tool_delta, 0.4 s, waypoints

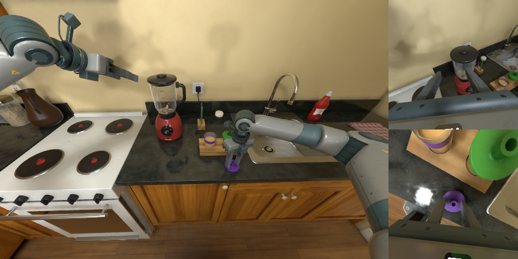R 194 540 409, 0 100 0, 93 0 36, 46. L -273 155 537, 27 50 82, 95 0 -31, 76. Base. Head 0 38. Camera 565, 0 62 79, 100 0 0

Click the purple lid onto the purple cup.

R500500500500500500454 L500500500 B500500500
